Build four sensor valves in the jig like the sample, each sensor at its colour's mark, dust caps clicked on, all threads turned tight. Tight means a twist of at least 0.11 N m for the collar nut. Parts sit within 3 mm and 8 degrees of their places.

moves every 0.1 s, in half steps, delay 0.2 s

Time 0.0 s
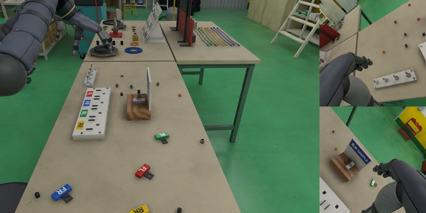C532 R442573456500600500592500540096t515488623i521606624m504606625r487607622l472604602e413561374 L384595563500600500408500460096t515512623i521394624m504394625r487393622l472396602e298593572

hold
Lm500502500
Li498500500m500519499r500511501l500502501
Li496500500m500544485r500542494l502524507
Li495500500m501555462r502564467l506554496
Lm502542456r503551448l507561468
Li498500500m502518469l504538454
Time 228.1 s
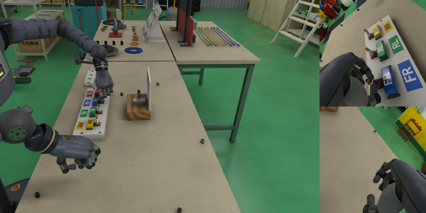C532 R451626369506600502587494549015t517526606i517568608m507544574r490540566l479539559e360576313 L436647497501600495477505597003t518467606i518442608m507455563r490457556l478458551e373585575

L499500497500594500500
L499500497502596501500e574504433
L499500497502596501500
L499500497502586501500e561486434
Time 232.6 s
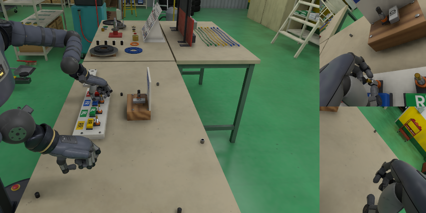C532 R451626369506600502587494549015t517526606i517568608m507544574r490540566l479539559e360576313 L435647498506600503415506448006t518468606i518438608m506457574r490460566l479461560e388596561

L500500500499548502500t500502500i500502499
L501500503500576500500t500498498i501504497m500500498r500500498l500500498
L501500503500596500500t500493496i501506495m500500497r500500497l501500497e428460564
L500500500500604500500t500492496i501507496m500500497
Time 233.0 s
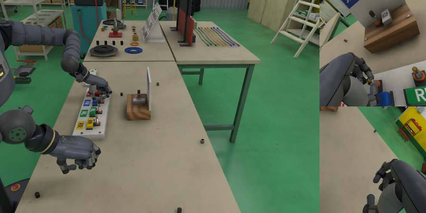C532 R451626369506600503587494549015t517526606i517568608m507544574r490540566l479539559e360576313 L435647498505600502407506463004t518468606i518441608m506457574r490460566l479461560e384594565

L501500498498602499500t501491496i502509496m500500497r500500497l501499497e446448542
L503500499497588501500m500500497r500500497e473438525
L503498499497572501500m500500497l500500498
L501500498497564501500m500500497r500500497l500500498
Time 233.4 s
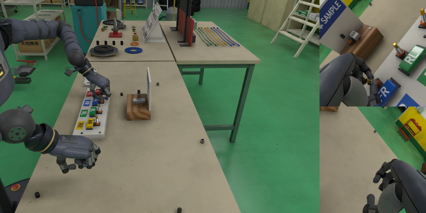C532 R450626369506600503587494549015t517526606i517568608m507544574r490540566l479539559e360575313 L435648498505600499406505534003t518467606i518441607m506457571r490460563l479461557e371585576

L501500498498560499500
L502500501498556499500m500500497r500499497l500499498
L503500499500554500500
L501500498500556500500m500500497l500499498e509538494
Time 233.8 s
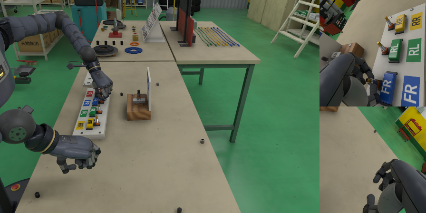C532 R451626369506600502587494549015t517526606i517568608m507544574r490540566l479539559e360576313 L435648497503600496433505574003t518467606i519442608m506456567r490460559l479460554e371575577

L499500497500566500500m500499498r499499498e512566488
L499500497499582502500
L499500497499596502500
L500500496498604499500m500499499r500498499l500499499
